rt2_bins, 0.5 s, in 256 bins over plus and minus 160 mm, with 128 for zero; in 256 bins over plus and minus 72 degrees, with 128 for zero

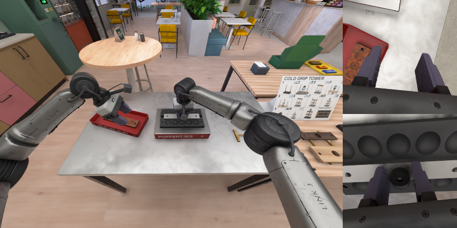R 651 -59 116, 0 0 -100, -13 99 0, 37. L 549 195 222, 0 -45 -89, -100 -1 0, 54. Base. Head 0 49. Camera 238 0 589, 66 0 -75, 0 -100 0

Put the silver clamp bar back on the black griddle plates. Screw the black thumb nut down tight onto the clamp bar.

0 128 128 128 128 128 149 155 128 128 128 128 128 128 108 128 128 128 128 128
